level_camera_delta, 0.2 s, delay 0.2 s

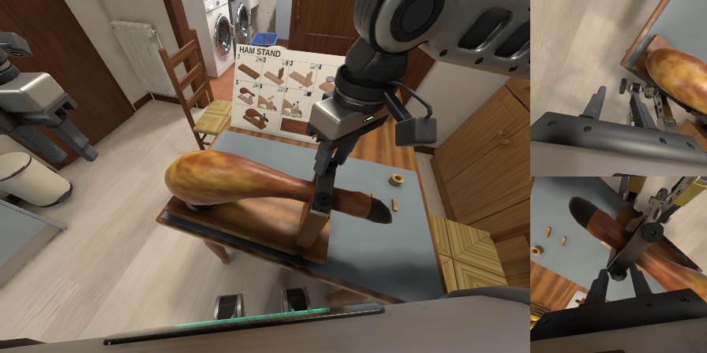R 117 245 216, 0 100 0, -86 0 -52, 38. L -329 223 217, -1 100 -1, 100 1 5, 44. Base. Head -5 53. Camera 1265, 0 80 60, 100 0 0

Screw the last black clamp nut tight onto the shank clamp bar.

R500500500500455500483 L500500500 B500500500
